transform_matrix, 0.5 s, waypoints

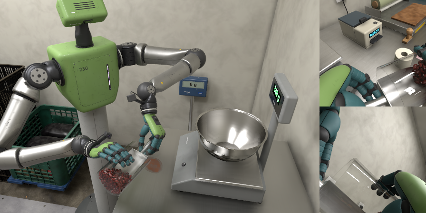R 566 -132 175, 89 17 -42, 40 14 91, 95, tips 16 -16 121, 21 96 127, 4 92 126, -12 92 122, -28 103 103. L 526 -27 159, 0 -51 -86, -97 -20 12, 9, tips 15 -32 124, 24 -60 125, 6 -54 125, -10 -43 56, -22 -42 51. Camera 1098 -410 775, -67 53 -53, 62 78 0
right matrix: -0.210 0.399 0.893 0.566 0.976 0.138 0.168 -0.132 -0.056 0.907 -0.418 0.175; gripper: 0.095; thumb: 0.016 -0.016 0.121; index: 0.021 0.096 0.127; middle: 0.004 0.092 0.126; ring: -0.012 0.092 0.122; little: -0.028 0.103 0.103
left matrix: 0.234 -0.972 -0.003 0.526 -0.835 -0.199 -0.513 -0.027 0.498 0.122 -0.858 0.159; gripper: 0.009; thumb: 0.015 -0.032 0.124; index: 0.024 -0.060 0.125; middle: 0.006 -0.054 0.125; ring: -0.010 -0.043 0.056; little: -0.022 -0.042 0.051

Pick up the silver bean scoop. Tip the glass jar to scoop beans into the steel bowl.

right matrix: -0.211 0.407 0.889 0.565 0.977 0.119 0.178 -0.132 -0.034 0.906 -0.423 0.176; gripper: 0.080; thumb: 0.012 -0.006 0.123; index: 0.021 0.082 0.129; middle: 0.004 0.080 0.125; ring: -0.012 0.086 0.122
left matrix: 0.201 -0.979 0.042 0.523 -0.741 -0.180 -0.647 -0.014 0.640 0.099 -0.762 0.155; gripper: 0.000; thumb: 0.018 -0.047 0.119; index: 0.022 -0.052 0.122; middle: 0.006 -0.050 0.123; ring: -0.011 -0.043 0.056; little: -0.021 -0.041 0.052
